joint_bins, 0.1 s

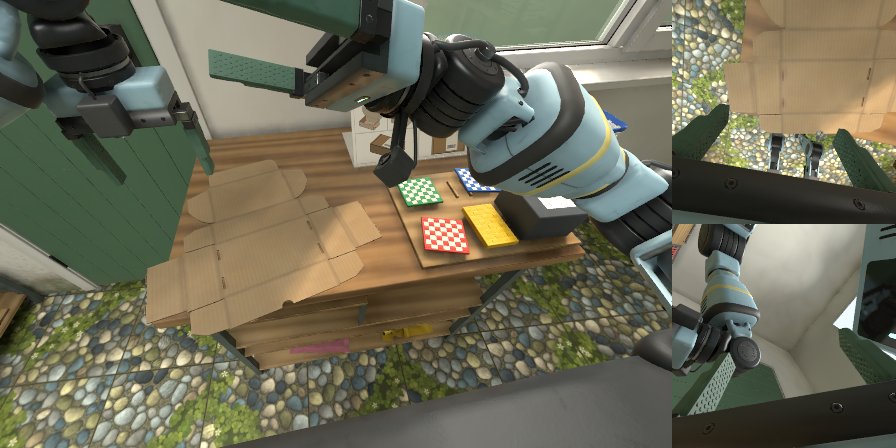R joints 102 38 -58 116 -16 25 -34, 426 21 418, -13 94 30, -77 -29 57, 110. L joints 120 31 -64 92 90 -115 60, 536 172 239, 0 0 -100, 0 -100 0, 110. Torso joints 357. Base. Head -10 50. Camera 206 -14 473, 63 -11 -77, -18 -98 0

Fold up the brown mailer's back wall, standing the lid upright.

124 128 128 129 138 108 141 255 128 128 128 128 128 128 128 255 128 128 128 128 128 128
